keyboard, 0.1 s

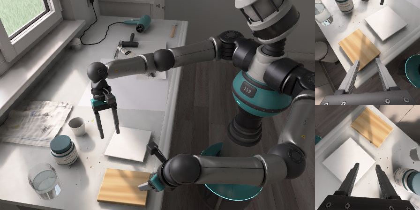R -176 664 582, 12 92 -38, -89 -7 -44, 48. L -29 671 389, -40 85 35, 66 0 75, 47. Camera 756, 0 67 74, 100 0 0

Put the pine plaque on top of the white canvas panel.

R> d1 f4 s17 k3 e4 l2 L> d2 f8 s12 i1 q1 j1 z3
